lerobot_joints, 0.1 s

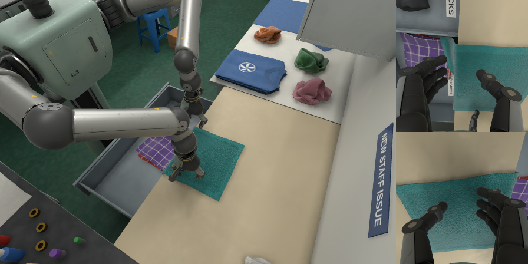R joints 100 11 -121 76 -63 18 -24, 600 -79 831, -1 3 -100, -100 0 1, 51, tips 0 -35 145, 23 34 146, 0 34 146, -23 34 146. L joints 108 25 -121 106 -62 10 -12, 502 123 861, -1 -2 -100, 100 0 -1, 52, tips 0 35 145, 23 -34 146, 0 -34 146, -23 -34 147. Torso joints 690. Base. Camera 832 -357 1592, -32 49 -81, 87 49 -4
{"right_j1.pos": 100.3, "right_j2.pos": 11.5, "right_j3.pos": -121.2, "right_j4.pos": 75.7, "right_j5.pos": -62.8, "right_j6.pos": 17.8, "right_j7.pos": -24.0, "right_grip.pos": 41, "right_thumb_x.pos": 0.0, "right_thumb_y.pos": -35.4, "right_thumb_z.pos": 144.8, "right_index_x.pos": 23.0, "right_index_y.pos": 33.6, "right_index_z.pos": 146.2, "right_middle_x.pos": 0.0, "right_middle_y.pos": 33.6, "right_middle_z.pos": 146.3, "right_ring_x.pos": -23.0, "right_ring_y.pos": 33.8, "right_ring_z.pos": 146.4, "left_j1.pos": 108.4, "left_j2.pos": 25.5, "left_j3.pos": -121.4, "left_j4.pos": 106.0, "left_j5.pos": -62.2, "left_j6.pos": 10.3, "left_j7.pos": -11.7, "left_grip.pos": 41, "left_thumb_x.pos": 0.0, "left_thumb_y.pos": 35.1, "left_thumb_z.pos": 144.8, "left_index_x.pos": 23.0, "left_index_y.pos": -34.1, "left_index_z.pos": 146.3, "left_middle_x.pos": 0.0, "left_middle_y.pos": -34.2, "left_middle_z.pos": 146.1, "left_ring_x.pos": -23.0, "left_ring_y.pos": -33.5, "left_ring_z.pos": 146.5, "t1.pos": 689.7, "forward.pos": 0.0, "left.pos": 0.0, "turn_left.pos": 0.0}

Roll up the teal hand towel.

{"right_j1.pos": 100.1, "right_j2.pos": 10.4, "right_j3.pos": -121.6, "right_j4.pos": 73.0, "right_j5.pos": -62.8, "right_j6.pos": 19.0, "right_j7.pos": -25.4, "right_grip.pos": 41, "right_thumb_x.pos": 0.0, "right_thumb_y.pos": -35.6, "right_thumb_z.pos": 144.7, "right_index_x.pos": 23.0, "right_index_y.pos": 34.0, "right_index_z.pos": 146.3, "right_middle_x.pos": 0.0, "right_middle_y.pos": 33.9, "right_middle_z.pos": 146.3, "right_ring_x.pos": -23.0, "right_ring_y.pos": 34.4, "right_ring_z.pos": 146.5, "left_j1.pos": 107.7, "left_j2.pos": 24.2, "left_j3.pos": -121.8, "left_j4.pos": 101.1, "left_j5.pos": -62.1, "left_j6.pos": 11.8, "left_j7.pos": -14.9, "left_grip.pos": 41, "left_thumb_x.pos": 0.0, "left_thumb_y.pos": 35.5, "left_thumb_z.pos": 144.8, "left_index_x.pos": 23.0, "left_index_y.pos": -34.4, "left_index_z.pos": 146.3, "left_middle_x.pos": 0.0, "left_middle_y.pos": -34.4, "left_middle_z.pos": 146.1, "left_ring_x.pos": -23.0, "left_ring_y.pos": -33.7, "left_ring_z.pos": 146.5, "t1.pos": 689.7, "forward.pos": -0.1, "left.pos": 0.0, "turn_left.pos": 0.0}
